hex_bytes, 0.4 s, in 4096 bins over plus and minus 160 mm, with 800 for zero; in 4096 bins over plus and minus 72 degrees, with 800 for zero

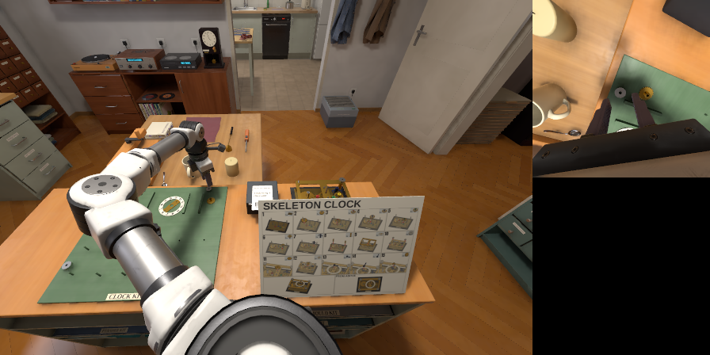R -238 588 568, 2 100 -1, 60 -2 -80, 37. Base. Camera 662, 0 71 70, 100 0 0

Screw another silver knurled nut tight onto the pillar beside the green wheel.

7E57DE8858007FC7DCA92800800800
